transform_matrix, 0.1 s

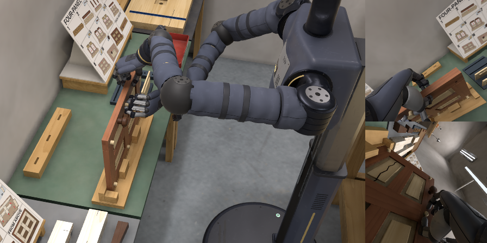R 588 17 1084, 100 -1 1, 1 99 17, 12, tips 18 28 106, 17 66 107, 7 44 74, -10 40 66, -21 39 60. L 585 -69 1103, 0 0 -100, -100 8 0, 14, tips 16 -34 124, 24 -63 125, 6 -63 125, -10 -43 56, -22 -42 51. Camera 353 1106 2125, 3 -71 -71, -99 -9 5
right matrix: 0.014 0.011 1.000 0.588 0.168 0.986 -0.014 0.017 -0.986 0.169 0.012 1.084; gripper: 0.012; thumb: 0.018 0.028 0.106; index: 0.017 0.066 0.107; middle: 0.007 0.044 0.074; ring: -0.010 0.040 0.066; little: -0.021 0.039 0.060
left matrix: -0.083 -0.997 0.002 0.585 -0.997 0.083 -0.003 -0.069 0.003 -0.002 -1.000 1.103; gripper: 0.014; thumb: 0.016 -0.034 0.124; index: 0.024 -0.063 0.125; middle: 0.006 -0.063 0.125; ring: -0.010 -0.043 0.056; little: -0.022 -0.042 0.051

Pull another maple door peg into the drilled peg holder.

right matrix: 0.014 0.012 1.000 0.589 0.169 0.986 -0.014 0.017 -0.986 0.169 0.012 1.084; gripper: 0.008; thumb: 0.018 0.032 0.106; index: 0.018 0.061 0.107; ring: -0.010 0.041 0.065
left gripper: 0.000; thumb: 0.019 -0.049 0.119; index: 0.023 -0.055 0.123; middle: 0.006 -0.056 0.122; ring: -0.011 -0.043 0.056; little: -0.021 -0.041 0.051
